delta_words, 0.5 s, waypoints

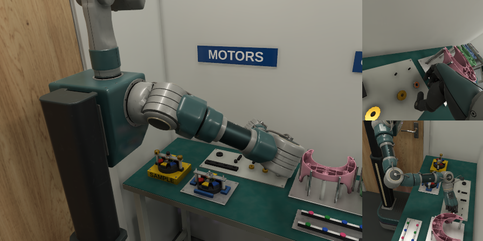R 346 703 1036, 2 100 0, 100 -2 3, 21, tips 17 21 106, 17 70 107, 6 44 74, -10 40 66, -21 39 59. Base. Camera 737, -3 41 91, 100 7 0

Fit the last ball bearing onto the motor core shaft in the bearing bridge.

R right 13 down 13 away 2 tipaway 0 close 1t500502501i499500500r500500500l500500500 B500500500
